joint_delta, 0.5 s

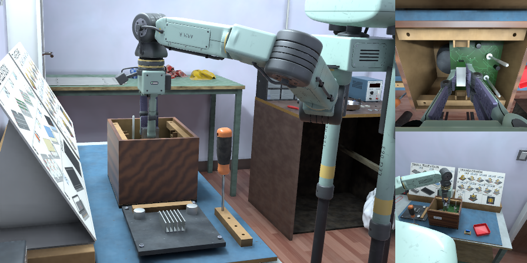R joints -55 111 79 105 66 95 -56, 683 -15 165, 0 0 -100, 4 -100 0, 17. Torso joints 611. Base. Camera 869 1120 441, -25 -94 -24, -97 25 4

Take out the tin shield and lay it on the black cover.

R453526452416475570600483 B500500500
